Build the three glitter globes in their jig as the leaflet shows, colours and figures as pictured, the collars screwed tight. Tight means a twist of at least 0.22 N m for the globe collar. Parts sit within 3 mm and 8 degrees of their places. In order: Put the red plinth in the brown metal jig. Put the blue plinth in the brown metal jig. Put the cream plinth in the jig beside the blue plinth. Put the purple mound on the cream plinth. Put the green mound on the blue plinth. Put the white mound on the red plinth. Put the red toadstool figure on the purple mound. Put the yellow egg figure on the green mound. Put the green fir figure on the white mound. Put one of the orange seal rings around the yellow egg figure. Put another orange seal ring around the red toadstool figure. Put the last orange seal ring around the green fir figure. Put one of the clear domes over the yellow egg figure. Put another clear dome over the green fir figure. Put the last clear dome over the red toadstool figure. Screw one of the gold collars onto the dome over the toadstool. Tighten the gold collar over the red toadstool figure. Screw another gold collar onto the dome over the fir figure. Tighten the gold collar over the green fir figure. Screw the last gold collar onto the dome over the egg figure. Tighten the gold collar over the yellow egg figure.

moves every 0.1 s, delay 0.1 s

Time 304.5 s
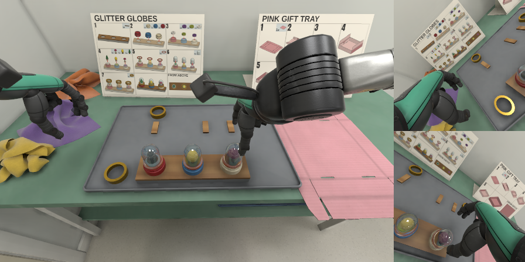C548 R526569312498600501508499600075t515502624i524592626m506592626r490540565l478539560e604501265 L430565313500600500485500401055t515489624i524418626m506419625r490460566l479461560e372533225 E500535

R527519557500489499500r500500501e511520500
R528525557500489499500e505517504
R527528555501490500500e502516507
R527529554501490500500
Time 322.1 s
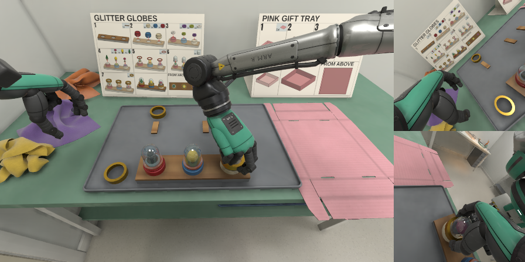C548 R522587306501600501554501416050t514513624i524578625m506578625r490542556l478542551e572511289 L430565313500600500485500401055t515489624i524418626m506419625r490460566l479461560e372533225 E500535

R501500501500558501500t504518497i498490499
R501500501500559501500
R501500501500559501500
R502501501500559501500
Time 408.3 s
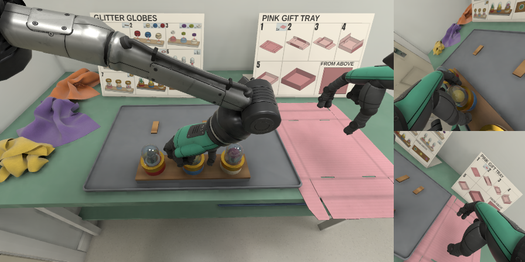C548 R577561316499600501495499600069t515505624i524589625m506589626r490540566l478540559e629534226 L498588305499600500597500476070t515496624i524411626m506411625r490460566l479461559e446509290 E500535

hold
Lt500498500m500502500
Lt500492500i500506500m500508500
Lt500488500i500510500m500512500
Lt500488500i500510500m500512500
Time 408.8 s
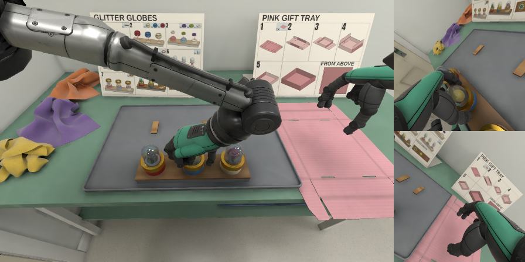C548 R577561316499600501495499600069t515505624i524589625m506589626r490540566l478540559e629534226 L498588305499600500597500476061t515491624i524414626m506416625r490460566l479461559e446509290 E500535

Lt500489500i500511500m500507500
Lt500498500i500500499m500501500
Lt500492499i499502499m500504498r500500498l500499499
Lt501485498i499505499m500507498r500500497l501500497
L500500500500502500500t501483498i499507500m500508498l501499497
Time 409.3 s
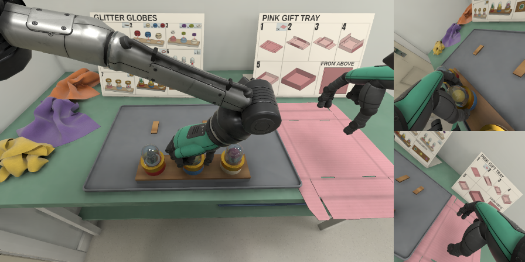C548 R577561316499600501495499600069t515505624i524589625m506589626r490540566l478540559e629534226 L498588305499600500597500476052t515486625i524419625m506420625r490460565l478461558e445509289 E500535

L500499500500514500500t501482497i499509499m500511498r500500497e498492497
L500499500500530500500i499510499r500500497l501499498
L500500500500544500500l500500498
L500500499500553500500r500500497l500500498
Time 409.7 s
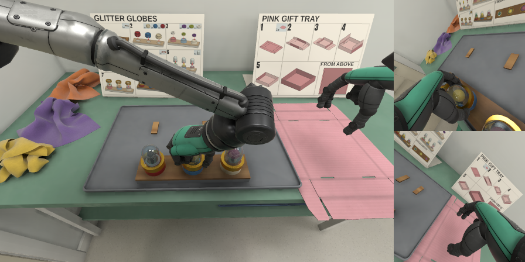C548 R577561317499600501495499600069t515505624i524589625m506589626r490540566l478540559e629534226 L498588305499600500587500451050t516485624i523420625m506421625r490460561l479460555e444507289 E500535

L500500499500557500500e464487490
L500500499500558500500r500499497l500499498
L500500499500558500500e451493484
L500500499500558500500
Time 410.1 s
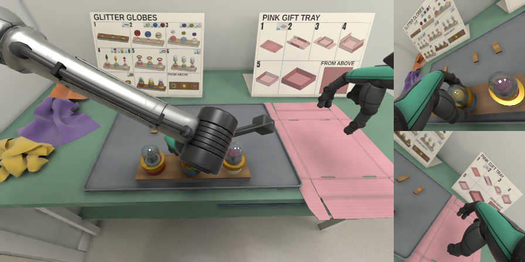C548 R577561316499600501495499600069t515505624i524589625m506589626r490540566l478540559e629534226 L497588305499600500526500403050t515485624i523420625m506421625r490459558l478460553e430502285 E500535

L500500499500558499500r500499498l500499499e446504478
L500500499500557499500
L500501499500551499500e464503479
L500501498499545500500r500499499e481494483
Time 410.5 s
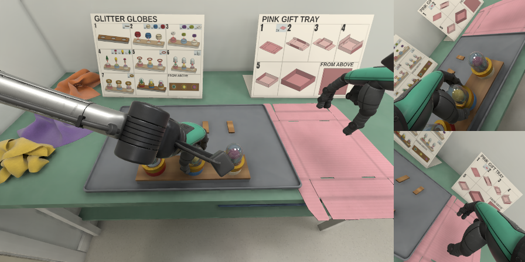C548 R577562317499600501495499600069t515505624i524589625m506589626r490540566l478540559e629534226 L498589305499600501448500414050t515485624i523420625m506421625r490458556l478459551e409503277 E500535

L500501498499540500500e494487487
L500501499499536500500
L500501500500531499500e494508500
L500501500499529499500e487528506
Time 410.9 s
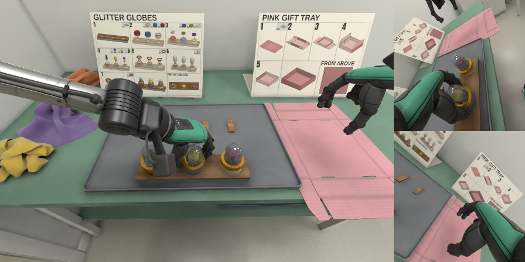C548 R577561316499600501495499600069t515505624i524589625m506589626r490540566l478540559e629534226 L497588305499600501411500454050t514485624i523420625m506421625r490458556l478458551e405499271 E500535

L500501500499529500500
L500501500499534500500
L500501500499540500500
L500501499499545500500
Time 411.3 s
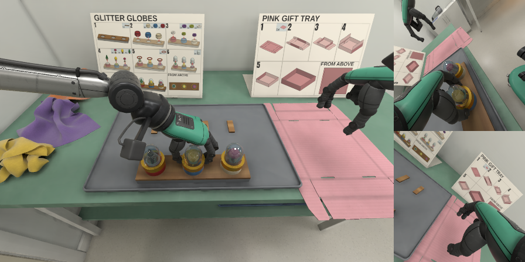C548 R577561317499600501495499600069t515505624i524589625m506589626r490540566l478540559e629534226 L498588305500600501400500496050t515486624i523421625m506422625r490458556l478458551e400512274 E500535

L500501499499551500500e521527522
L500501499499556500500
L500501499499559500500e541514526
L500501499500559501500
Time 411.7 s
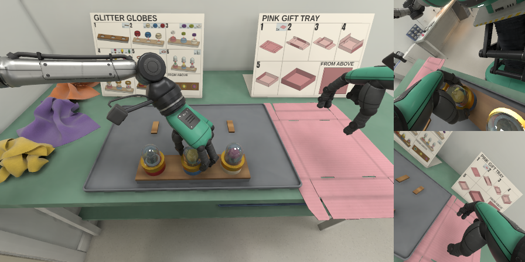C548 R577561317499600501495499600069t515505624i524589625m506589626r490540566l478540559e629534226 L497588305501600501423500563050t515486624i523421625m506422625r490458556l478458551e407524282 E500535

L500500499500559501500e550505521
L500501499500559501500
L500500499500559501500e549500513
L500501499500556502500
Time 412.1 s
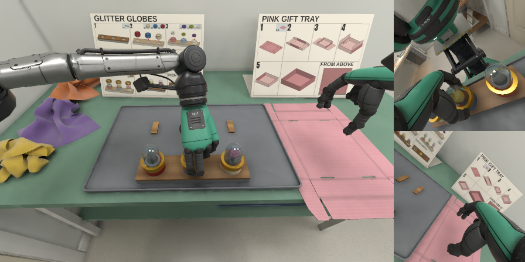C548 R577562317499600501495499600069t515505624i524589625m506589626r490540566l478540559e629534226 L498589305502600500493500600050t515486624i523421625m506422625r490458556l478458551e425528291 E500535

L500500500500549502500e535495505
L500500500500538502500
L500500500501521501500
hold
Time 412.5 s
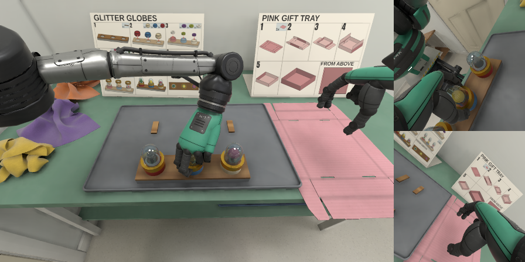C548 R577561317499600501495499600069t515505624i524589625m506589626r490540566l478540559e629534226 L498588305501600499553501585050t516486624i523421625m506422625r490458556l478458551e438526293 E500535

hold
L500500500500500501500
hold
hold
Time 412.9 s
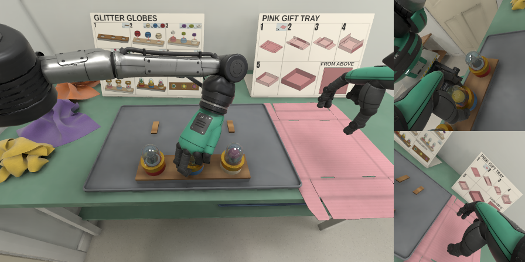C548 R577561317499600501495499600069t515505624i524589625m506589626r490540566l478540559e629534226 L498588305500600499555501584050t516486624i523421625m506422625r490458556l478458551e440526293 E500535

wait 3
L499500501
hold
hold
Lt500481497i500508499r499499500l500500499
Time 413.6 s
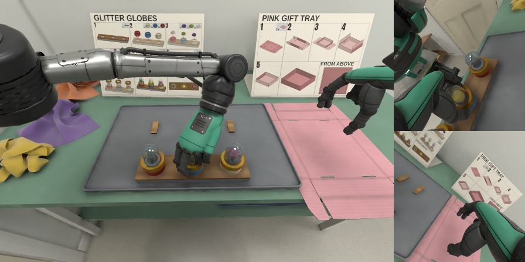C548 R577561317499600501495499600069t515505624i524589625m506589626r490540566l478540559e629534226 L498588305500600499555501584050t515486624i523421625m506422625r490458556l478458551e440526293 E500535

hold
Lt500484498i500506499m500508498
Lt501493500i499503500m500503500
Lt501500500i499500500m500499500r501501500l500500501
Lt501501500i500499500
Lt501502500i500498500m500499500
